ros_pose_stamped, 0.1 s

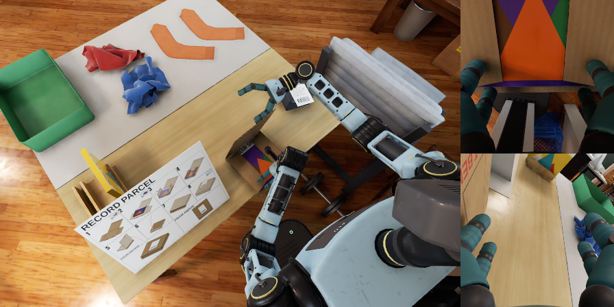R 598 -75 986, 13 92 -37, 80 12 59, 99, tips 18 -58 131, 19 58 131, -19 58 131, -19 -58 131. L 367 -51 835, 16 1 -99, 15 -99 1, 107, tips 19 61 131, 19 -63 130, -19 -58 132, -19 59 132. Base. Camera 192 272 1789, 33 -21 -92, -53 -85 1
right_pose: {position: {x: 0.5977, y: -0.0754, z: 0.9861}, orientation: {x: -0.406, y: -0.721, z: -0.524, w: 0.203}}
right_gripper: {position: 0.0994}
right_thumb: {thumb_x: 0.0184, thumb_y: -0.0577, thumb_z: 0.1309}
right_index: {index_x: 0.0186, index_y: 0.0579, index_z: 0.1311}
right_middle: {middle_x: -0.0186, middle_y: 0.0576, middle_z: 0.1310}
right_ring: {ring_x: -0.0186, ring_y: -0.0584, ring_z: 0.1309}
left_pose: {position: {x: 0.3670, y: -0.0508, z: 0.8353}, orientation: {x: -0.994, y: -0.075, z: -0.079, w: 0.001}}
left_gripper: {position: 0.1070}
left_thumb: {thumb_x: 0.0193, thumb_y: 0.0605, thumb_z: 0.1311}
left_index: {index_x: 0.0186, index_y: -0.0626, index_z: 0.1301}
left_middle: {middle_x: -0.0186, middle_y: -0.0578, middle_z: 0.1322}
left_ring: {ring_x: -0.0186, ring_y: 0.0588, ring_z: 0.1319}
base: {forward: 0.0000, left: 0.0000, turn_left: 0.000}

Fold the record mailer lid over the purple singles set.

right_pose: {position: {x: 0.5735, y: -0.0680, z: 0.9789}, orientation: {x: -0.466, y: -0.712, z: -0.464, w: 0.249}}
right_gripper: {position: 0.1001}
right_thumb: {thumb_x: 0.0182, thumb_y: -0.0580, thumb_z: 0.1308}
right_index: {index_x: 0.0186, index_y: 0.0581, index_z: 0.1311}
right_middle: {middle_x: -0.0186, middle_y: 0.0577, middle_z: 0.1309}
right_ring: {ring_x: -0.0186, ring_y: -0.0590, ring_z: 0.1310}
left_pose: {position: {x: 0.3669, y: -0.0494, z: 0.8249}, orientation: {x: -0.994, y: -0.070, z: -0.082, w: 0.001}}
left_gripper: {position: 0.0919}
left_thumb: {thumb_x: 0.0183, thumb_y: 0.0560, thumb_z: 0.1321}
left_index: {index_x: 0.0186, index_y: -0.0541, index_z: 0.1331}
left_middle: {middle_x: -0.0186, middle_y: -0.0532, middle_z: 0.1332}
left_ring: {ring_x: -0.0186, ring_y: 0.0537, ring_z: 0.1329}
